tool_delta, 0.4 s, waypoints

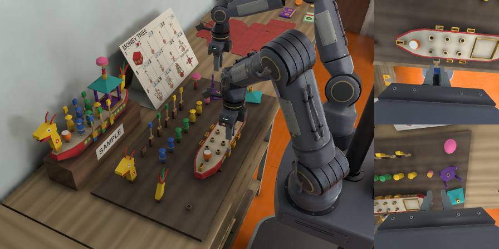R 123 770 1258, 0 100 0, 44 0 90, 22. L 145 822 915, 1 100 0, 45 0 89, 13. Base. Camera 1746, 0 65 76, 100 0 0

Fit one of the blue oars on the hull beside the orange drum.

R500500500500500500500 L499501511500501499497 B500500500
